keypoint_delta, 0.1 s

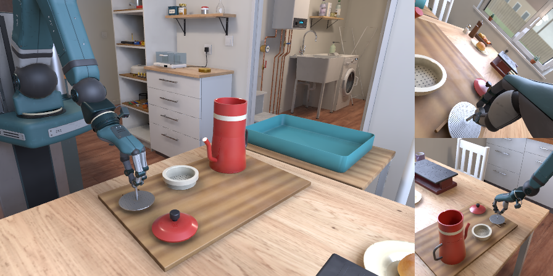R -167 333 601, 9 99 -8, 76 -12 -64, 9, tips 15 35 124, 21 59 125, 4 58 125. Camera 1162, 1 35 94, 100 -2 0

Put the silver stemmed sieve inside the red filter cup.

R500496500507499495493501506t501509497i499495498m500499499
